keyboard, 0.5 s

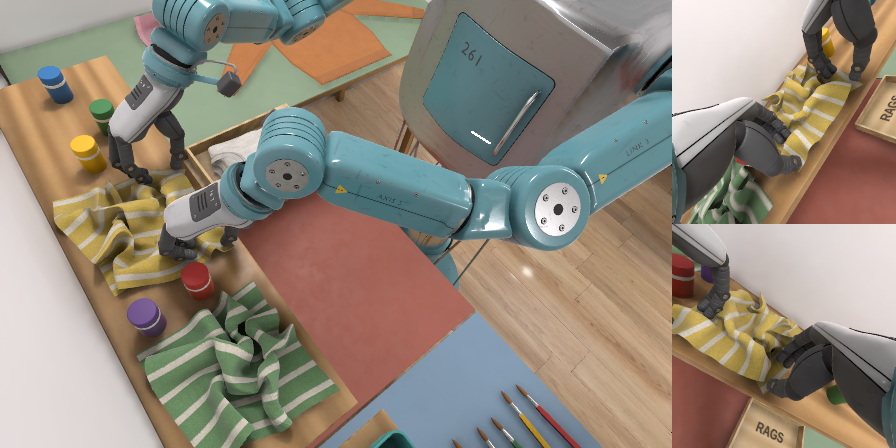R -205 505 384, 7 99 -12, -83 0 -55, 30, tips 15 24 124, 21 69 125, 4 70 126. L -117 506 266, -2 100 6, 96 0 27, 32, tips 15 -24 124, 21 -70 126, 4 -70 125. Base. Camera 866, 10 85 52, 99 -11 0

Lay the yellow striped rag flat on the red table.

R> f6 L> f6 x1
